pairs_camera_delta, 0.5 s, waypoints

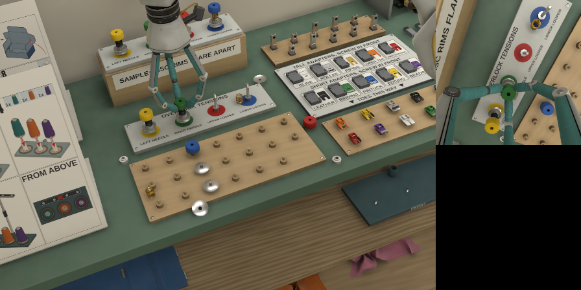R -78 -88 1068, 9 71 70, 27 66 -71, 21, tips 0 -17 198, 15 8 199, -14 9 199. Base. Camera 732, -9 -71 -70

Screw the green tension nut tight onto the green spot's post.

position x=+0 y=-1 z=+0 rotation rx=+2.4 ry=+15.4 rz=+15.1 grip=-15 thumb thumb_x=+0 thumb_y=+19 thumb_z=-7 index index_x=-28 index_y=-13 index_z=-12 middle middle_x=+27 middle_y=-18 middle_z=-12 | base forward=+0 left=+0 turn_left=+0.0
